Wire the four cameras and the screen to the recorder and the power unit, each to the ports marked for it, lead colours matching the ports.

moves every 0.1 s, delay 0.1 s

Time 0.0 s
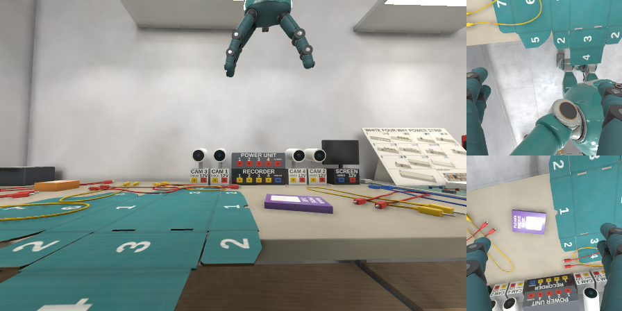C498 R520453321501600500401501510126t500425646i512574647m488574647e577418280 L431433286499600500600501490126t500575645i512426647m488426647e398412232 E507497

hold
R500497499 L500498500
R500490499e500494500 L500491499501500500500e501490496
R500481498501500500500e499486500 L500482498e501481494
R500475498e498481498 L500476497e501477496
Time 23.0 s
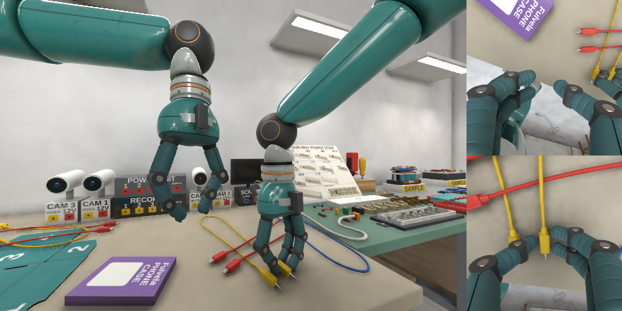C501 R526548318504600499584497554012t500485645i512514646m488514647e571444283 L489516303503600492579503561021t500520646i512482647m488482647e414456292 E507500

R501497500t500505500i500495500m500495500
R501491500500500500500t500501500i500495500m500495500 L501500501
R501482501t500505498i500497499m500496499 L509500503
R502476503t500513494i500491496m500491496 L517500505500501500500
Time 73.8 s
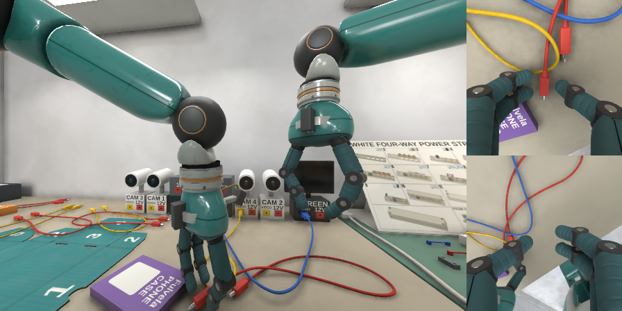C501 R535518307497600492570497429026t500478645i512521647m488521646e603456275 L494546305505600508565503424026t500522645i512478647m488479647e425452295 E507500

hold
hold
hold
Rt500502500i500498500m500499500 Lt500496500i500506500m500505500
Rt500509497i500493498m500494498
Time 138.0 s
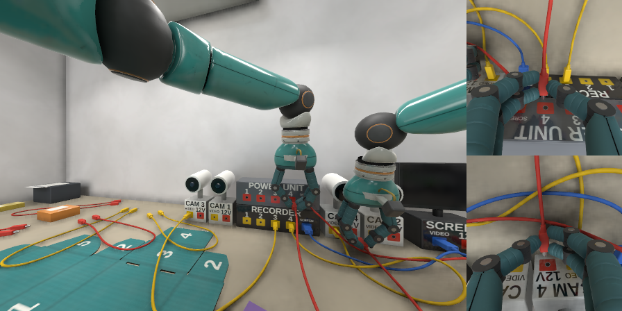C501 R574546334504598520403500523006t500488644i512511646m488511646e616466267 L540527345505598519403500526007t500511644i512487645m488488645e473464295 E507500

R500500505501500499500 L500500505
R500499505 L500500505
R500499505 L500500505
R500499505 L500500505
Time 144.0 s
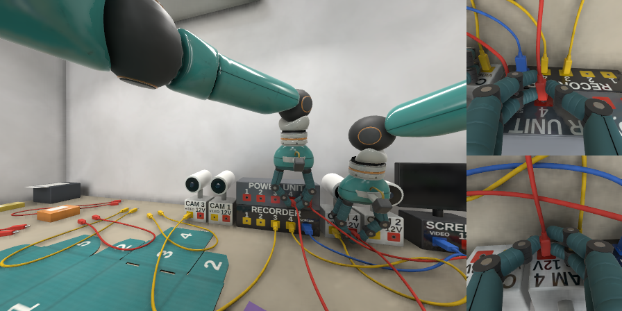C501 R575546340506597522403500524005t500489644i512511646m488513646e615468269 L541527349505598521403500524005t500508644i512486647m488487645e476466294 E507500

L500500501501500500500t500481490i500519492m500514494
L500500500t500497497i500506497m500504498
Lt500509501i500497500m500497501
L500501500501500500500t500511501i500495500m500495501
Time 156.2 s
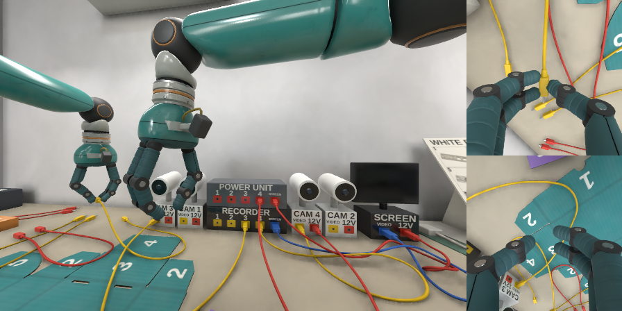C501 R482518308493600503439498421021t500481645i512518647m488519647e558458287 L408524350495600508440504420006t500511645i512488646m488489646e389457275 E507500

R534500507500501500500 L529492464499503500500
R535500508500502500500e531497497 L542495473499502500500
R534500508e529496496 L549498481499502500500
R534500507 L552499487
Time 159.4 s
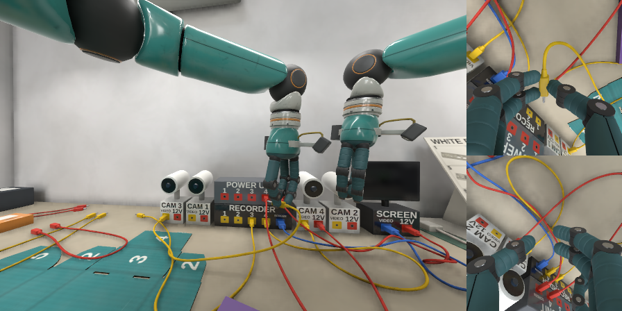C501 R563518326492600503431497427021t500481645i512518647m488519647e615460267 L528521331496600508432503427006t500511645i512488646m488489646e462456296 E507500

R500500500 Lt500481491i500517493m500517492 B472521503
B483513502
B495505501
B499505501
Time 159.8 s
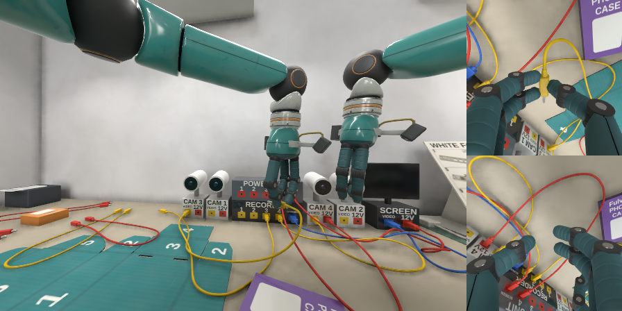C501 R563518327492600504431497427021t500481645i512518647m488519647e616460267 L528521331497600508432504427006t500512645i512488646m488489646e463456297 E507500

B496512502
B492521504
L495497498500500500500 B488528505
B487531505
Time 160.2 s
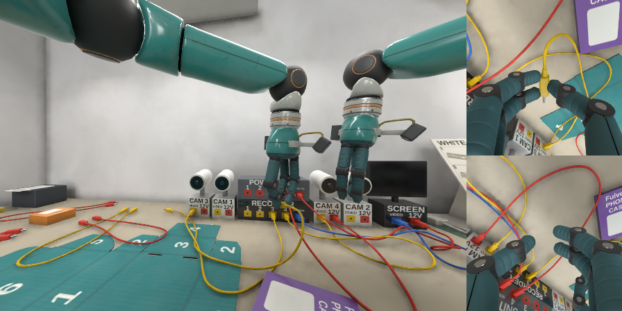C501 R563518327492600503431497427021t500481645i512518647m488519647e617460267 L528521331496600508432503427006t500512645i512488646m488489646e464456297 E507500

L500501500 B487530504
B488528504
B490524504
B493517503
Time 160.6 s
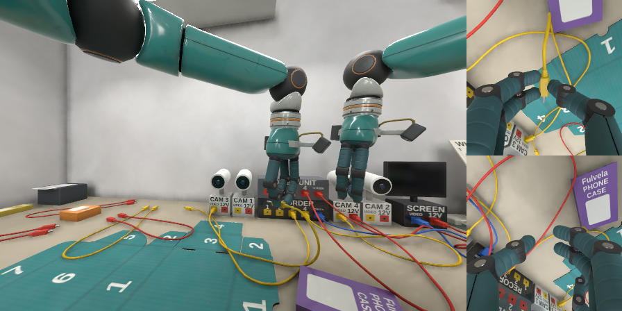C501 R563518327492600503431497427021t500481645i512518647m488519647e615460267 L528521331496600508432503427006t500512645i512488646m488489646e463456296 E507500

B496509501
B499504500
B500503501
B501508502
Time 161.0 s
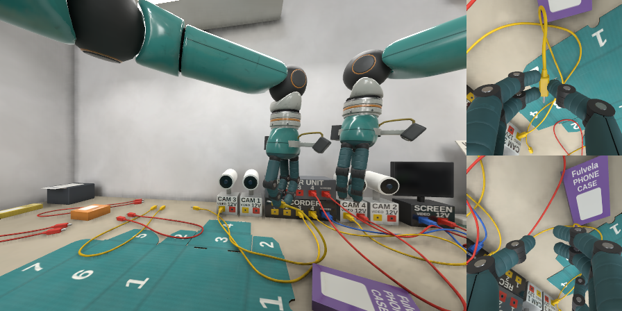C501 R563518327492600503431497427021t500481645i512518647m488519647e615460267 L528521331496600507431503427006t500512645i512488646m488489646e462456296 E507500

B501514502
B502519502
B502523503
B502526504
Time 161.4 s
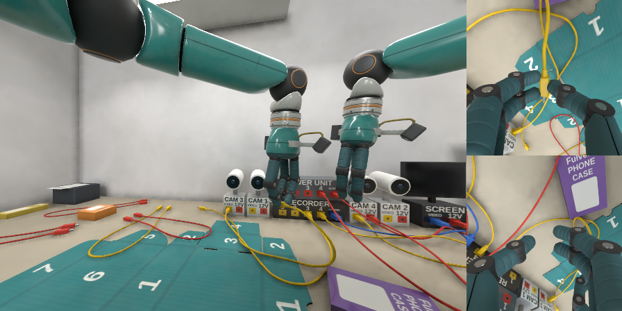C501 R563518327492600503431497427021t500481645i512518647m488519647e616460267 L528521331496600508432503427006t500512645i512488646m488489646e464456296 E507500

B502530505
B503532506
B503534506
B503535505
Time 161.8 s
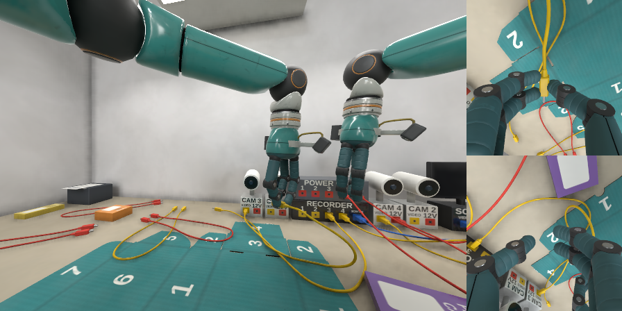C501 R563518327492600503431497427021t500481645i512518647m488519647e615460267 L528521331496600508432503427006t500512645i512488646m488489646e463456296 E507500

B503536505
B503536506
B503536506
B503534505
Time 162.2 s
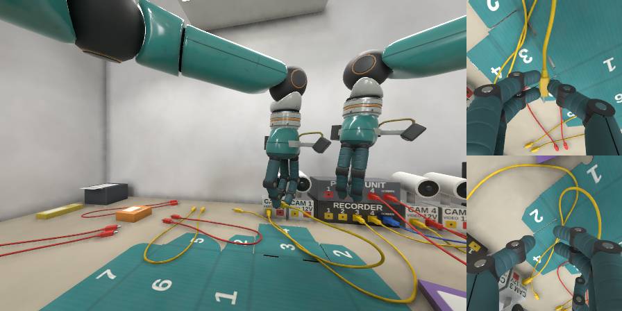C501 R563518327492600503431497427021t500481645i512518647m488519647e617460266 L528521331496600507432503427006t500512645i512488646m488489646e465456296 E507500

B502533505
B502530505
B502527505
B502523504
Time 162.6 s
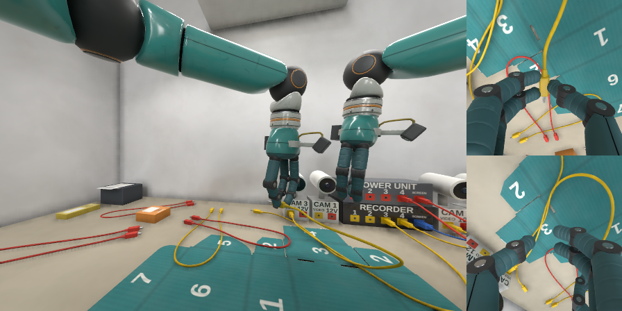C501 R563518327492600503431497427021t500481645i512518647m488519647e615460267 L528521331496600508432503427006t500512645i512488646m488489646e463456296 E507500

B502519503
B502515502
B501511501
B500506501
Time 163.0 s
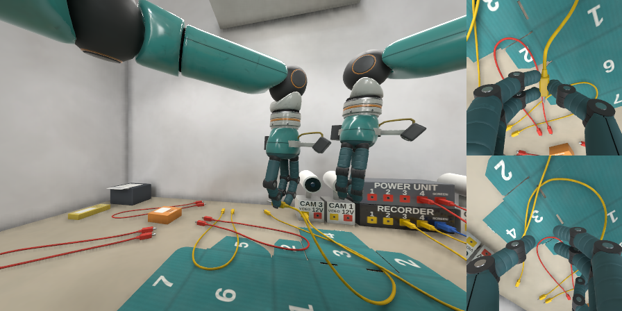C501 R563518327492600503431497427021t500481645i512518647m488519647e615460267 L528521331496600507432503427006t500512645i512488646m488489646e463456296 E507500

B501504501
B505507501
B510515502
B514523504
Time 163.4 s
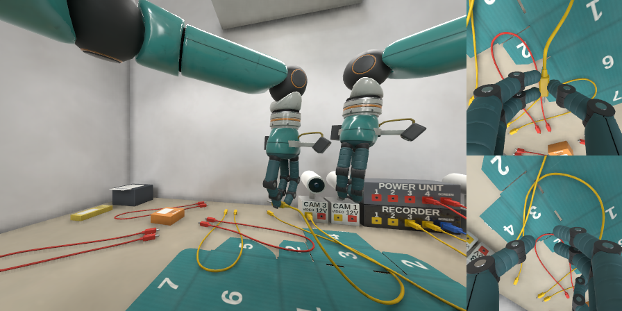C501 R563518327492600504431497427021t500481645i512518647m488519647e614460267 L528521331496600508431503427006t500512645i512488646m488489646e462456297 E507500

B515528505
B515528505
B513522504
B509514502
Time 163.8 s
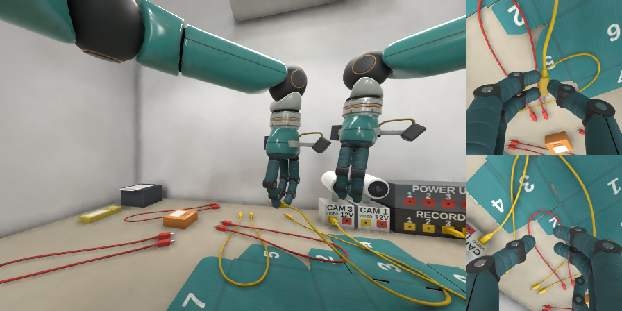C501 R563518326492600503431497427021t500481645i512518647m488519647e617460266 L528521331496600507432503427006t500512645i512488646m488489646e464456295 E507500

B504506501
B508506501
B518512502
B530520503
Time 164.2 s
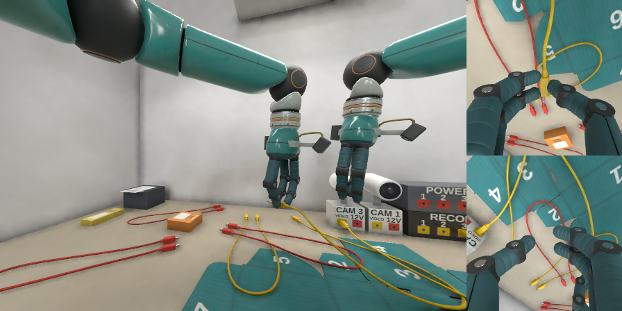C500 R563518327492600504431497427021t500481645i512518647m488519647e614460268 L528521331496600508431503427006t500512645i512488646m488489646e462456298 E507500

B536525504
B534524504
B526518503
B513509502
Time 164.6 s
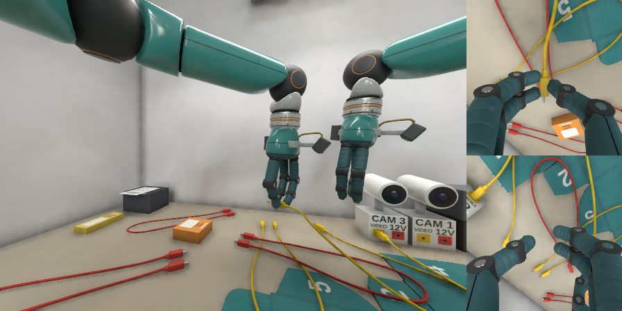C501 R563518326492600503431497427021t500481645i512518647m488519647e616460266 L528521331496600507432503427006t500512645i512488646m488489646e463456295 E507500

hold
hold
hold
hold
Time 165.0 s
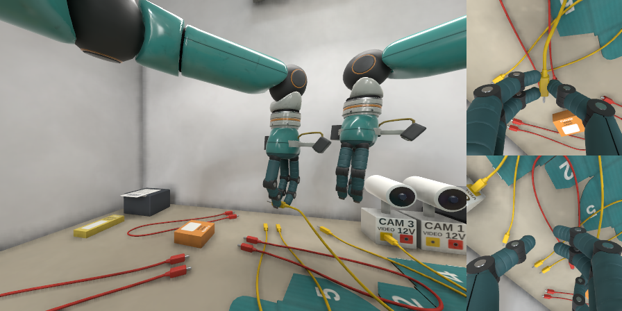C501 R563518327492600504431497427021t500481645i512518647m488519647e615460267 L528521331496600508431503427006t500512645i512488646m488489646e462456297 E507500

hold
hold
hold
hold
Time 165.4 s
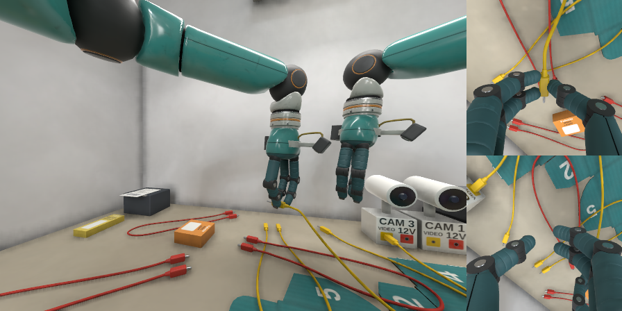C501 R563518327492600503431497427021t500481645i512518647m488519647e615460267 L528521331496600508432503427006t500512645i512488646m488489646e462456296 E507500

hold
R501500508500504500500
R503500517500509500500
R505500525500513500500
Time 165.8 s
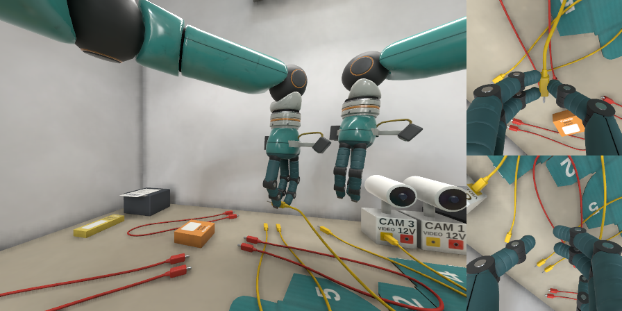C501 R563518330492600504427497432021t500481645i512518647m488519647e613460269 L528521331496600508432503427006t500512645i512488646m488489646e462456296 E507500

R505500529500515500500
R505500531500516500500
R506499532500516500500
R506499532500516500500
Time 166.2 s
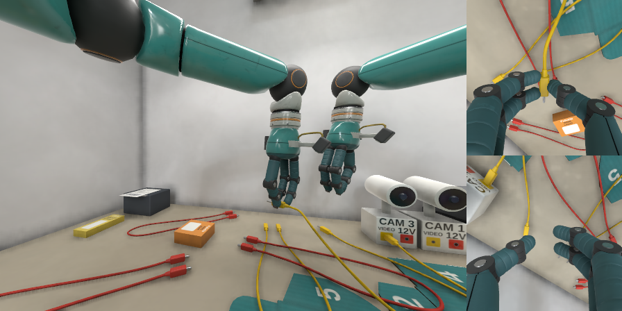C501 R566518344493600505413497451021t500481645i512518647m488519647e605462275 L528521331496600508432503427006t500512645i512488646m488489646e462456296 E507500

R505500530501515499500
R504501525501513499500
R504500519500510500500
R502500510500505500500
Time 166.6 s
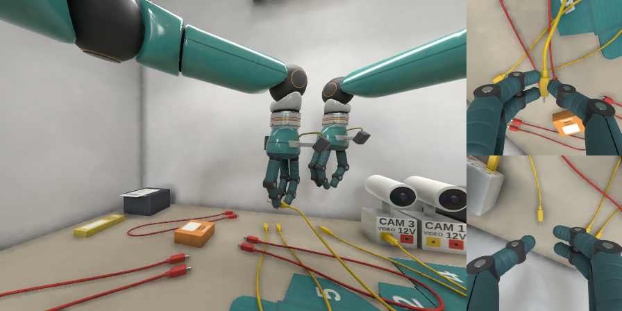C501 R568518355495600506405497470021t500481645i512518647m488519647e595464281 L528521331496600508432503427006t500512645i512488646m488489646e463456296 E507500

Lt500481491i500517492m500516493
hold
hold
R501513501e501503500
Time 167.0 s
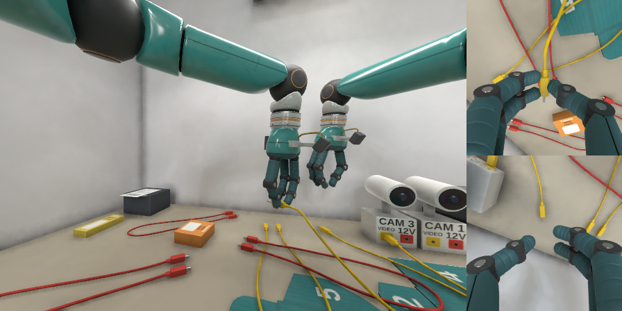C501 R567518356495600506404497471021t500481645i512518647m488519647e594464281 L528521331496600508432503427006t500512645i512488646m488489646e462456296 E507500

R501529501e503510500
R501542501e503519500
R501548501501501500500
R500544501
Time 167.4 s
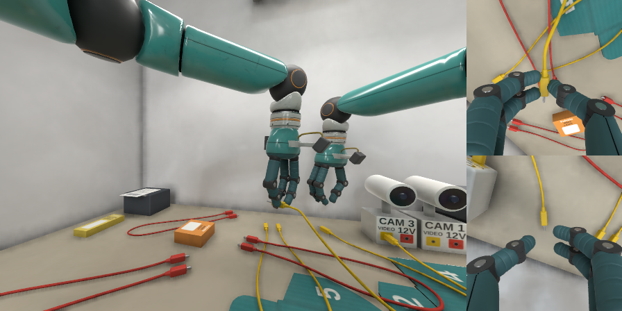C501 R568535356495600507404498471021t500481645i512518647m488519647e595471281 L528521331496600508432503427006t500512645i512488646m488489646e462456296 E507500

R500539500
R500528500
R500519500
R500511500
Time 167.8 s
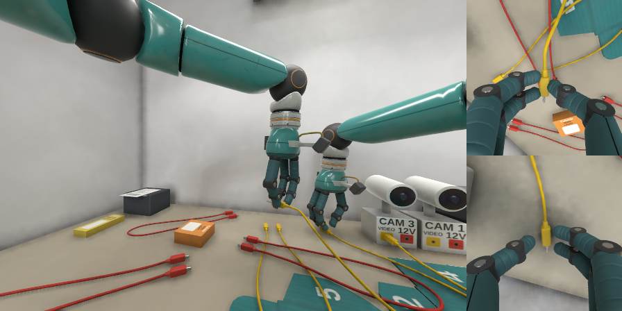C501 R568547356495600507404497471021t500481645i512518647m488519647e594477282 L528521331496600507432503427006t500512645i512488646m488489646e462456296 E507500

R500507500
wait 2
R500501500
R500503500
R500505500
R500500500
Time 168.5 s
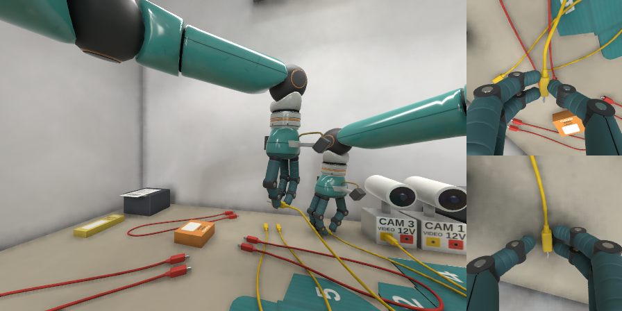C501 R568550356495600508404498471021t500481645i512518646m488519647e594479282 L528521331496600508432503427006t500512645i512488646m488489646e463456296 E507500

Rt500499501
hold
hold
hold
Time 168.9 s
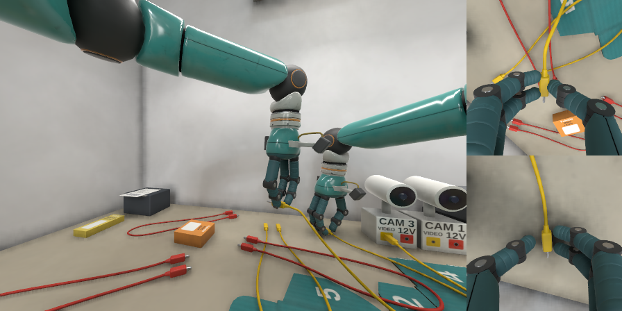C501 R568549356495600507404498471021t500481646i512519647m488519647e594479282 L528521331496600507432503427006t500512645i512488646m488489646e462456296 E507500

hold
R499501500t500505500i500495500m500495500
R498502500
R498502499499500500500t500506500i500495500m500495500
Rt500505500i500495500m500495500 L499499500
R499497500t500505500i500495500m500495500 L496496498500504500500
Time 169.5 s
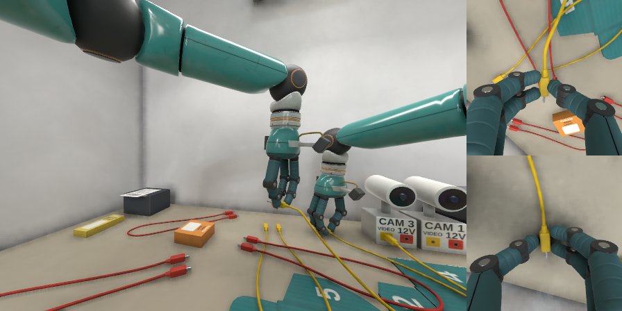C501 R568550356496600507404498471012t500485646i512514647m488515647e594479282 L528521331496600508432503427006t500512645i512488646m488489646e462456296 E507500

R499491500t500501500i500495500m500494500 L493490497500508500500
R499481499t500505497i500497498m500496498 L490485495500511501500
R499472496t500513493i500491495m500491495 L487482493501513501500
R498462490500501500500t500521489i500486493m500486493 L486482493501514501500
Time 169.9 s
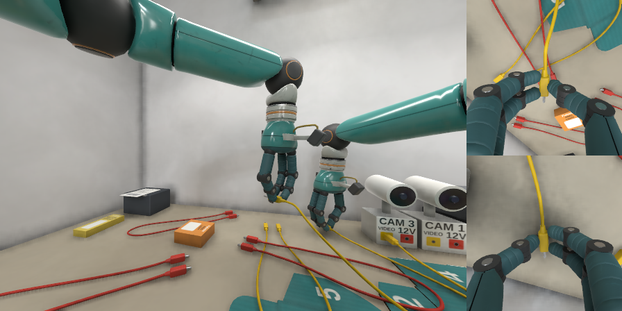C501 R567544355495600507404498471008t500486646i512512647m488512647e595475281 L524516329496600508423502437006t500512645i512488646m488489646e456452296 E507500

R496454484500502500500t500521489i500485493m500485493 L486482493500515501500
R494453477500503500500t500520490e520470486 L487482493500515501500
R493456472500504500500 L486483493500514501500
R492458469500504500500 L486482493500514500500
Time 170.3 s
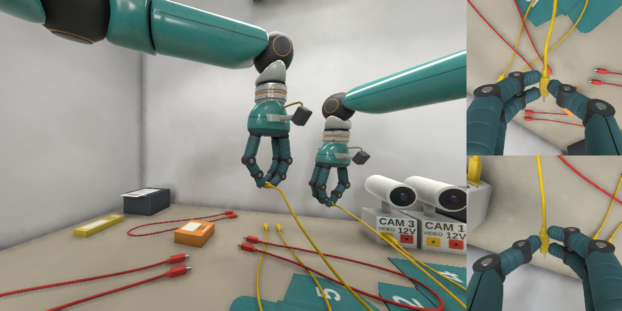C501 R565524347496600508403498475006t500488645i512512646m488512646e604463276 L518508326497599510410502456006t500512645i512488646m488489646e448448296 E507500

R491460467500504500500i500484493 L486482493500515500500e483487496
R491462465500505500500 L486482493501515501500e483487495
R492463463501506500500 L486482493501514501500
R496465462501507500500 L487483493500514501500
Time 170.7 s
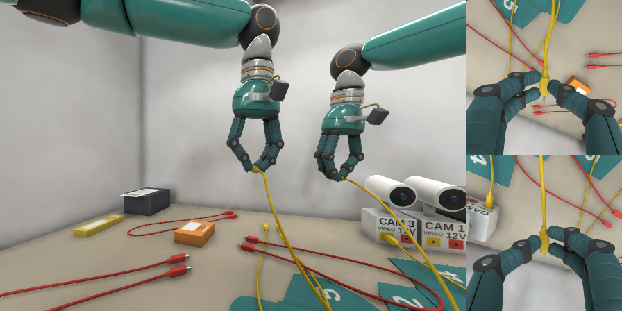C501 R562506332497599510402499482006t500488645i512512646m488512646e612454268 L512500322499599512403501477006t500512645i512488646m488489646e440443294 E507500

R500465461500509500500 L487482493500514501500
R509468463501512500500e516480475 L486482493501514501500
R516473467501514499500 L486483493501514500500
R520483476501512499500 L489486494500512500500
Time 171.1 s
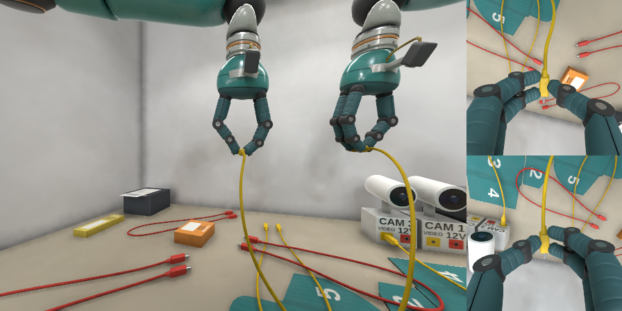C501 R563493318499599512400499495006t500488645i512512646m488511646e617447260 L507493319500599513400500496006t500512645i512488646m488489646e435440292 E507500

R518493487501509500500 L492489496500509501500
R512499495500506500500 L496495499
L499498500500501500500
L500500500
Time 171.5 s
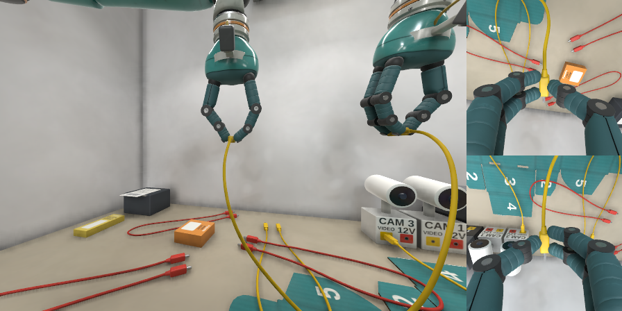C501 R570488311501599514401500510006t500488645i512512646m488511646e623445252 L503488317501599514400500510006t500512645i512488646m488489646e430439291 E507500

hold
hold
hold
hold
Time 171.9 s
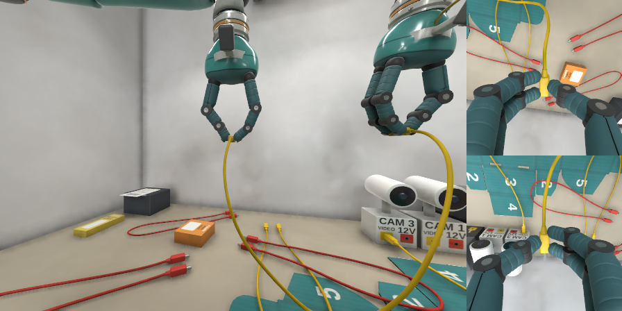C501 R570488311502599514401500510006t500488645i512512646m488511646e623445252 L503488317501599514401500510006t500512645i512488646m488489646e430439291 E507500

B498499500
B488493498
B475485496
B465479495
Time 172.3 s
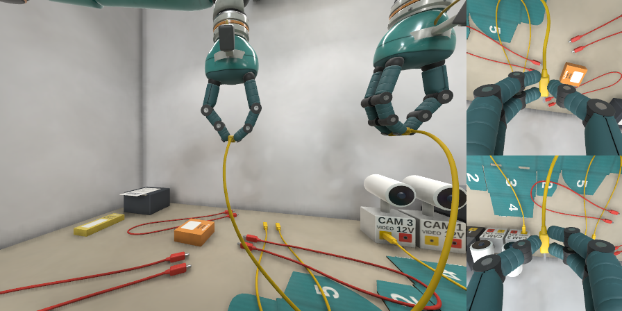C501 R570488311502599513401500510006t500488645i512512646m488511646e624445249 L503489318502599513400500510006t500512645i512488646m488489646e432439288 E507500

B464479496
B472483497
B486491498
B496496499
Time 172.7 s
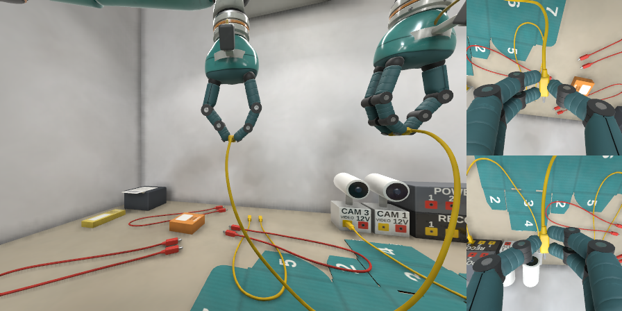C500 R570488311501599514401500510006t500488645i512512646m488511646e622445254 L503488317501599514401500510006t500512645i512488646m488489646e430439292 E507500

B496492498
B491483497
B485475496
B482471495
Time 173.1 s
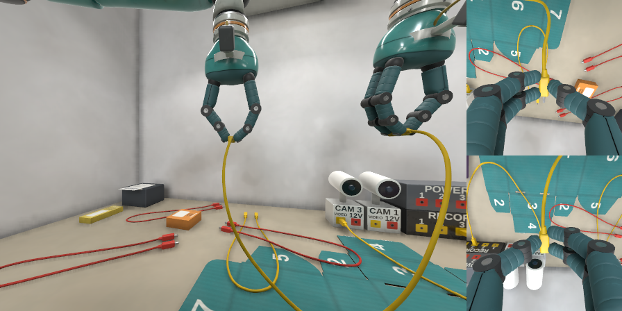C501 R570488311502599514401500510006t500488645i512512646m488511646e625445251 L503489318502599514400500510006t500512645i512488646m488489646e433439289 E507500

B482470494
B484473495
B486477496
B490484497
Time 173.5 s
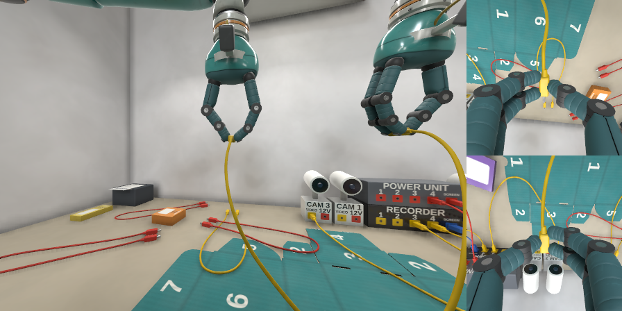C501 R570488311501599514401500510006t500488645i512512646m488511646e624445251 L503488317501599514400500510006t500512645i512488646m488489646e431439290 E507500

B495492499
B499497500
B501496499
B500491498
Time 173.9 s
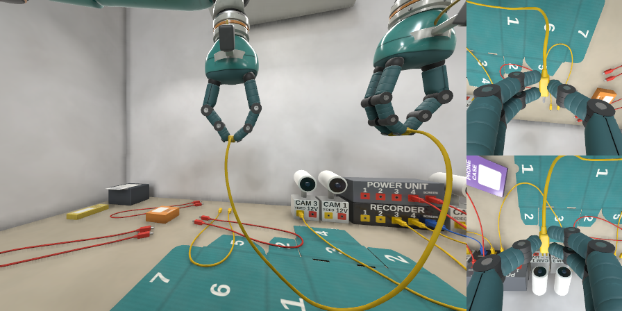C501 R570488311501599514401500510006t500488645i512512646m488511646e623445252 L503488317501599514400500510006t500512645i512488646m488489646e431439291 E507500

B499485497
Rt500519491m500485493 B498479496
B498475496
B498472496
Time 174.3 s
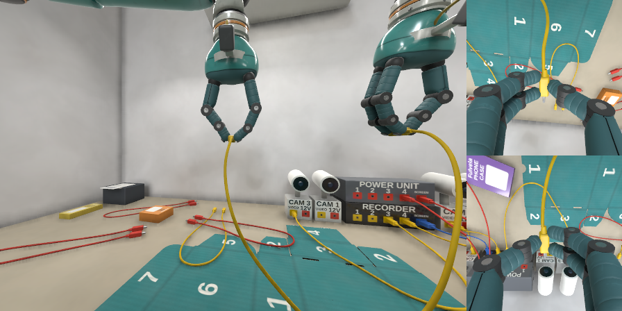C501 R570488311502599514401500510006t500488645i512512646m488511646e624445252 L503488317501599514401500510006t500512645i512488646m488489646e432439291 E507500

B498470495
B498467494
B498465494
B498464494
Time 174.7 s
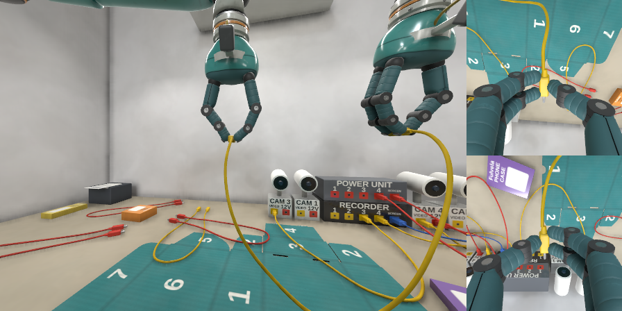C501 R570488311502599514401500510006t500488645i512512646m488511646e625445252 L503488317501599514401500510006t500512645i512488646m488489646e433439291 E507500

B497464493
B497465493
B498466494
B498467495
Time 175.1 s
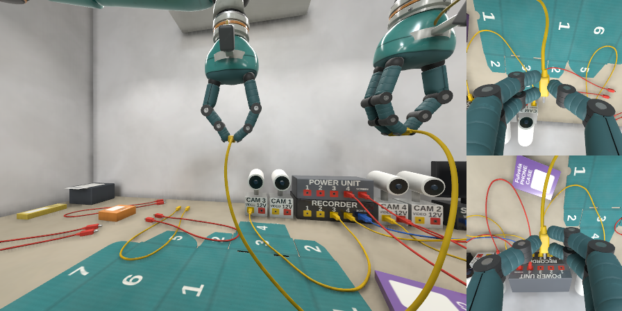C501 R570488311501599514401500510006t500488645i512512646m488511646e625445252 L503488317501599514401500510006t500512645i512488646m488489646e433439291 E507500

B498469495
B498472495
B498476495
B499480496
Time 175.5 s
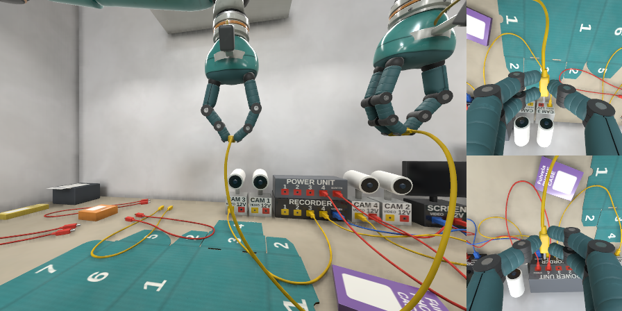C501 R570488311501599514401500510006t500488645i512512646m488511646e624445252 L503488317501599514400500510006t500512645i512488646m488489646e432439291 E507500

B499484498
B499489498
B500494499
B501497499
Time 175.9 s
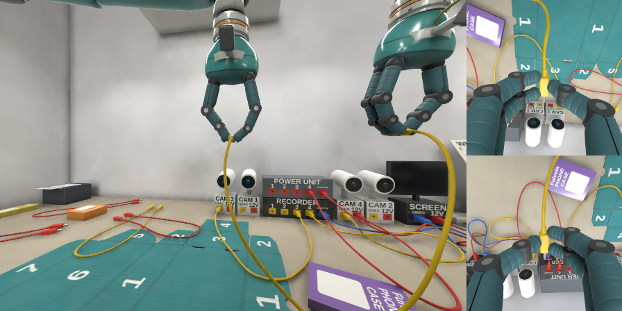C501 R570488311501599514401500510006t500488645i512512646m488511646e623445252 L503488317501599514400500510006t500512645i512488646m488489646e430439291 E507500

B502493499
B505485498
B508477496
B509473495
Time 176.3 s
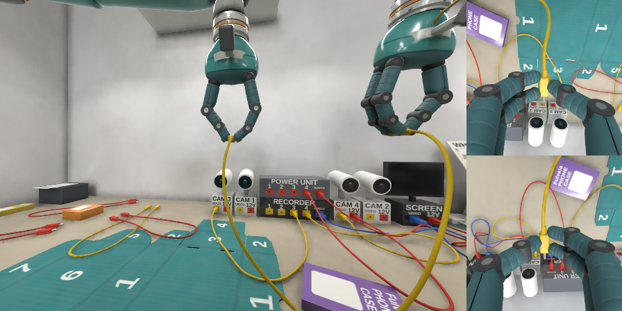C501 R570488311502599514401500510006t500488645i512512646m488511646e625445253 L503488317502599514401500510006t500512645i512488646m488489646e433439292 E507500

B508474496
B506480497
B504489498
B503495499
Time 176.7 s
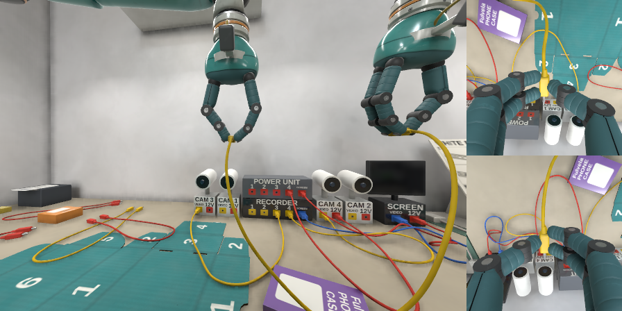C501 R570488311501599514401500510006t500488645i512512646m488511646e623445252 L503488317501599514400500510006t500512645i512488646m488489646e430439291 E507500

B508493499
B516485497
B523477496
B525474495
